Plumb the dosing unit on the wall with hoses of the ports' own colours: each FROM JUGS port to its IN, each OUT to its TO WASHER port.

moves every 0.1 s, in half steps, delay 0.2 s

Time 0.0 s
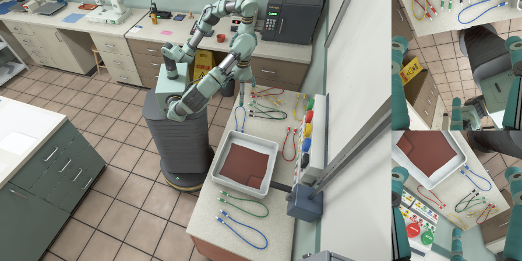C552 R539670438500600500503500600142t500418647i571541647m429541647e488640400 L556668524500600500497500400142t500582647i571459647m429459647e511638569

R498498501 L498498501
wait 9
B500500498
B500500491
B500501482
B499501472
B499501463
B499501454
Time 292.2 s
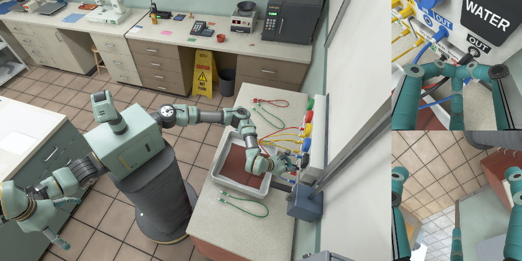C552 R373672294500600500599500511142t500418647i571541647m429541647e314650284 L595729366582553520549451428000t500505634i507496635m493496635e539703425

hold
hold
hold
hold
hold
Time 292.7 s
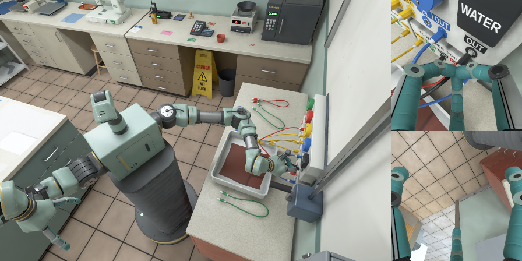C552 R373672294500600500599500511142t500418647i571541647m429541647e314650284 L595728365582553520549451428000t500505634i507497635m493496635e540702424

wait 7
L508498500
L513496498
L518496495
L521496494
L523498492
L524498495
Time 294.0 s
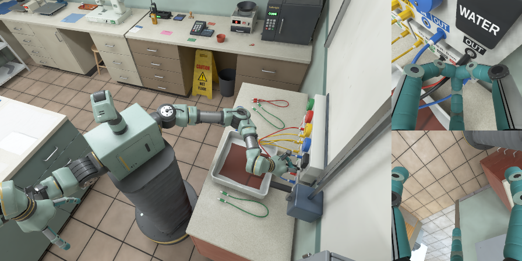C552 R373672294500600500599500511142t500418647i571541647m429541647e314650284 L595727365582553520549451428000t500505634i507496635m493496635e540702423

L527498493t500492493
L526502495i485509488m513509489
L513500498i485509488
hold
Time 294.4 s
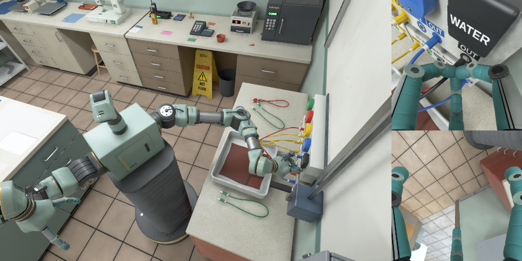C552 R373672294501600500599499511142t500418647i571541647m429541647e314650284 L598727364582553520549450428000t500505633i506496635m494496634e540702421

L500496506t500494496i491505493m509505494
Lt500498498i495502496m504502497
Lt500498498i496501497
Lt500498498i495502496
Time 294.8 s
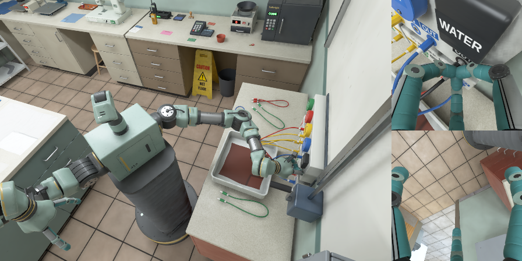C552 R373672294500600500599500511142t500418647i571541647m429541647e314650284 L601727363582553520549450428000t500505633i506497634m494497634e540702421

hold
Lt500499498i496501496m504500497
Lt500506499i503497498m497496498
Lt500514501i510493499m490492499
L499498502t500516502i512492500m488491500
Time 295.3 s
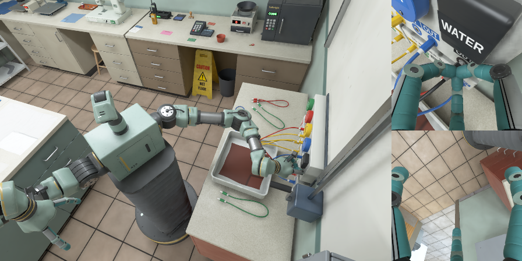C552 R373672294500600500599500511142t500418647i571541647m429541647e314650284 L601727363582553520549450428000t500507633i507496634m493497634e540702421

Lt500512501i509494500m489492501
Lt500510502i505497500m492494502
Lt500509502i502500500m497498501
Lm500501500
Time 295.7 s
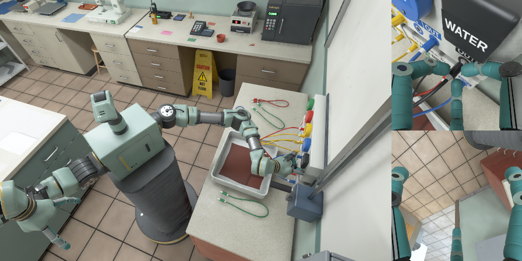C552 R373672294500600500599500511142t500418647i571541647m429541647e314650284 L600727364582553520549451428022t500517631i517489633m483489632e540702421

Lt500510504i500501500m502502500
L507498498
L507498496
L509496496t500511506
Lt500512506i499500500
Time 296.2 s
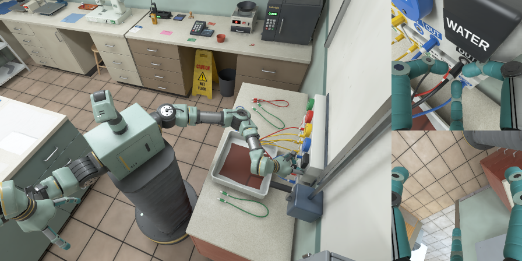C552 R373672294500600500599500511142t500418647i571541647m429541647e315650284 L600727364583553519549450428025t500517630i519489633m481488633e540702421

L506494493t500513507
L502488494t500514506
L494480492
L484468491t500514506
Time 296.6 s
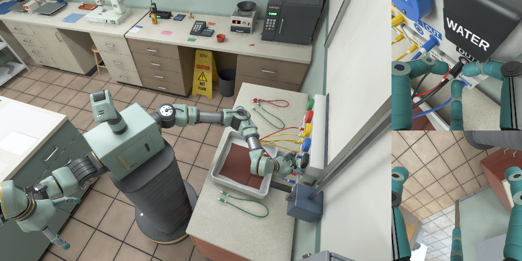C552 R373672294500600500599500511142t500418647i571541647m429541647e315650284 L600727364583553519548450428024t500518631i518489633m481489633e540702421

L473458492t500514506
L462448495t500511504
L451438498
L446436501t500497499
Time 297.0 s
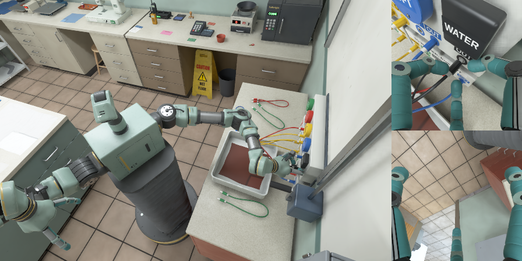C552 R373672294500600500599500511142t500418647i571541647m429541647e315650284 L597723362583553519548450428031t500528636i518489633m481489633e540701421

L451442504t500491497e504468493
L463458504t500490497e504468495
Lt500493497
hold
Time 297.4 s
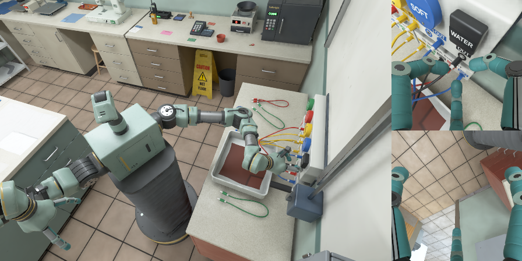C552 R373672294500600500599500511142t500418647i571541647m429541647e314650284 L590714362583553519549450428030t500526635i518489633m481489633e540697420

hold
hold
hold
L498504508499504496500
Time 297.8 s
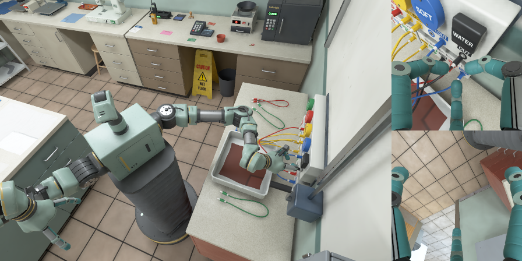C552 R373672294500600500599500511142t500418647i571541647m429541647e314650284 L588713362582553520549450428027t500521633i518489633m481489633e541694420

L499514510496510491500
L503528518494522477500
L506540523489532466500
L507546527484544454500
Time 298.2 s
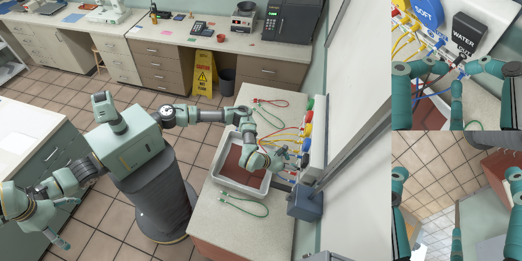C552 R373672294500600500599500511142t500418647i571541647m429541647e314650284 L588714363584551517546449427027t500521633i518489633m481489633e541695421

L507548527480550448500
L509546526478552448500
L511546520476550453500
L513542512482540463500
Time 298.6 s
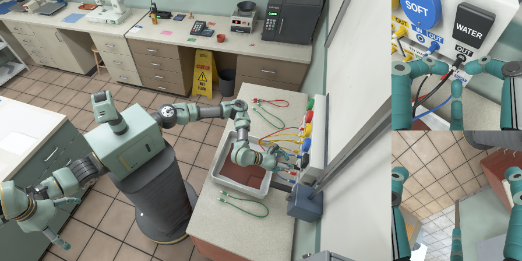C552 R373672294500600500599500511142t500418647i571541647m429541647e314650284 L590721366595529494515435426027t500521633i518489633m481489633e538701438

L517536505486530475500
L521526498
L524516495
L523508492
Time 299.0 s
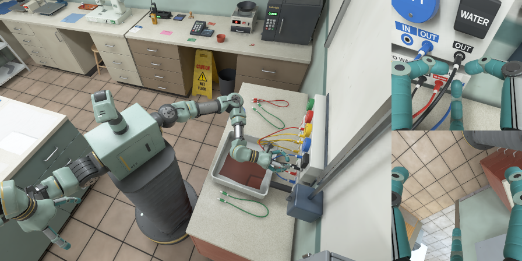C552 R373672294500600500599500511142t500418647i571541647m429541647e314650284 L593728367595509471486428432027t500521633i518489633m481489633e534703451

L521504492
L518498495498500499500
L511498497
L506496500
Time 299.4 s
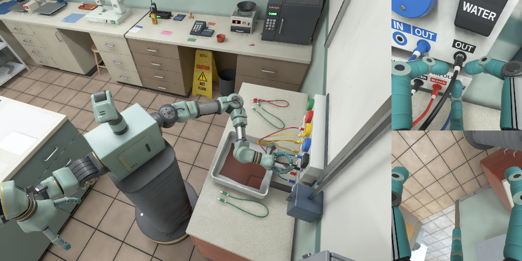C552 R373672294500600500599500511142t500418647i571541647m429541647e314650284 L597730366595507469484427433027t500521633i518489633m481489633e534704451

hold
hold
hold
hold
hold
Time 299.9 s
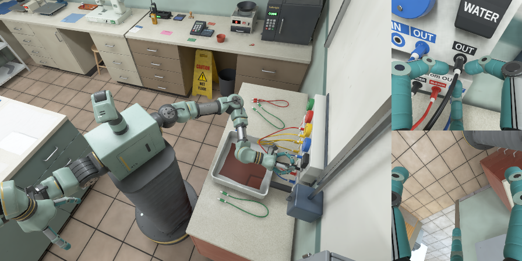C552 R373672294500600500599500511142t500418647i571541647m429541647e314650284 L598730366595507469484427434027t500521633i518489633m481489633e534704450

Lt500496500i496503500m505503500
hold
Lt500496500i496503500m505503500
Lt500496500i495503500m505503500
Lt500496500i495503500m505503500
Lt500496500i495503500m505503500
